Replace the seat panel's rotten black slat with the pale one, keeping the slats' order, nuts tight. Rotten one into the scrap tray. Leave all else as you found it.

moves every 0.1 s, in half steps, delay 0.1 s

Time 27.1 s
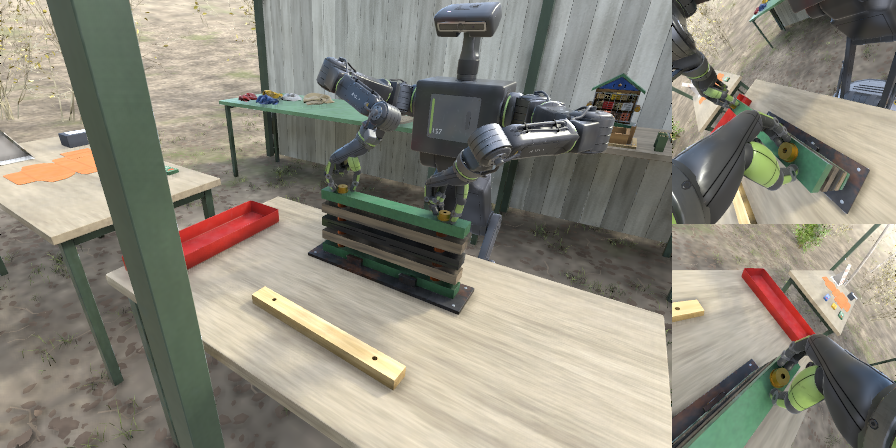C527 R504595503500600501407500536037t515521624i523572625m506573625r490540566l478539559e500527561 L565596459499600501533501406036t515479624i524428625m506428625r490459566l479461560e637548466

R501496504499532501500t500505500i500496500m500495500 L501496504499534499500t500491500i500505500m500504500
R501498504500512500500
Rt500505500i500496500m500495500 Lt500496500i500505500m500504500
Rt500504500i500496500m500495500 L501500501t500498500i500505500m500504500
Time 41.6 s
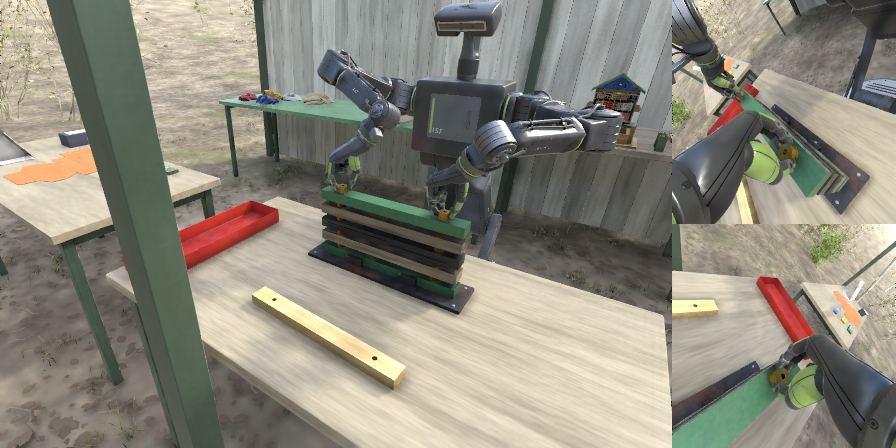C527 R504595503500600500400500500018t516531623i524563624m505565625r490540562l479540556e498522567 L565595459500600500564500423019t515469624i525437625m505434625r490460561l479461555e647547465

R497498506501408499500t500525490i498490497m503486494l500500498 L501498501500406500500t502483494i497510497m500510496l500500498e566462513
R496498504500416497500t499519493i498493498m501489495r500501497l500500498 L500498500500414500500t501486496i498508498m500508497r500499498l500499498
R494498503499424499500t498513496i499496498m500491496r500501497l500501498e470516565 L500498500499420499500t502487496m501509497
R494498503499428499500t498509497i499498499m501493497l500501498 L500498500497426500500r499499499l500499499
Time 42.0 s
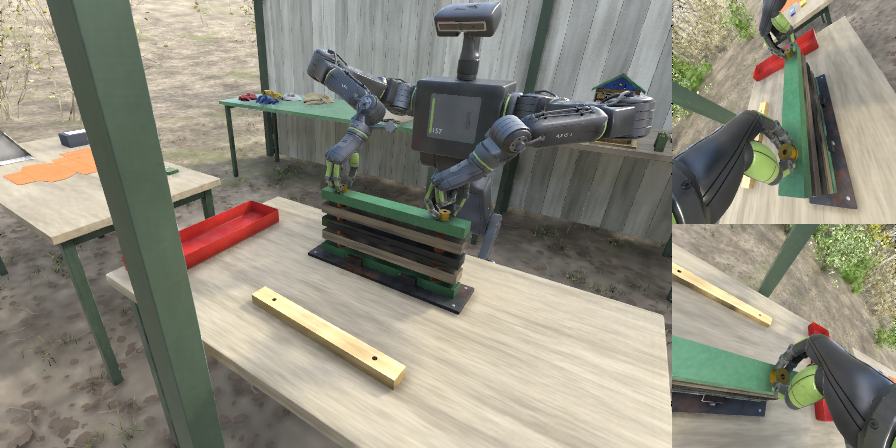C527 R504594503499600501426500433018t517531624i524563625m506565626r490540559l479540554e489524584 L565595460500600501599500485019t515469624i524436625m505434625r491460558l479461553e663540468

R494500503500430497500t497507498i499499500m501495498r500501498l500501498e484510550 L500498500500430500500t501486495r499499499l500499499
R494500503500432497500t498512497i499497500m500492497 L501498501500430500500t501484495i497509497m500509496e491484502
R496498501501434499500t498520494i498492498m499489496r500502499 L501498501499430499500t501486496i498508498m499508497r500499499l500499499
R497500503501434499500t499526490i498489496m499486494 L501498501500432500500t501488496r500499499l500499499
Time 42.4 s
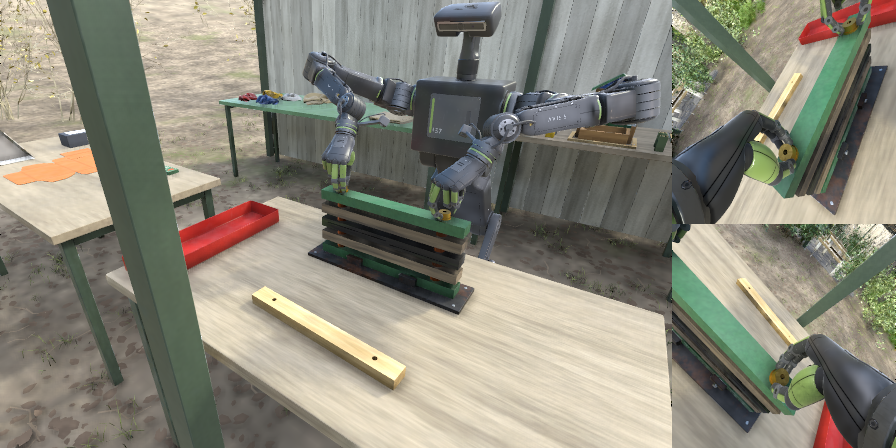C527 R504594503500600500471500404020t516529624i524564625m506565625r490541557l478542551e485526595 L565595460500600500592500538019t515470624i525436625m507434625r490459557l478459552e664533469

R497500503500434497500t499524491 L500498500500432500500t501484495i498509497m500509497r500498499
R496500501500432497500i499490497e484552506 L501498499501430499500t502481494i498510496m500510496
R497500503500432497500t498523492 L501498501501430499500t501483495i498509497m500509497
R497500503500430497500t498522492i499491497 L501498501500430500500t501485496i498508498m500508497
